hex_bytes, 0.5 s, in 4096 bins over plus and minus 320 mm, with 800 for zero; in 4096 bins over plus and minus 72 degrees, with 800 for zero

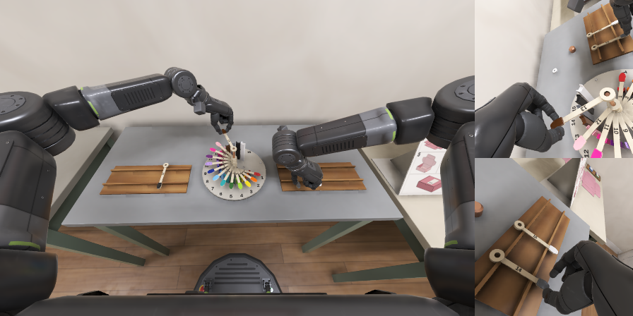R 228 493 296, 0 100 0, 100 0 2, 9, tips 15 30 124, 15 64 125, 7 43 74, -10 40 66, -21 39 59. L -53 394 459, 0 100 0, -90 0 -43, 2, tips 15 -36 124, 15 -61 125, 6 -44 67, -9 -40 59, -20 -38 55. Base. Head 0 49. Camera 1392, 0 77 64, 100 0 0

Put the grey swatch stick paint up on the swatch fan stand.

803800810800800800E907FF7F78008008078008008008008008008008008008008077FF8247FF801807FFF800800800800800800800800800800800800800800800800800800800800
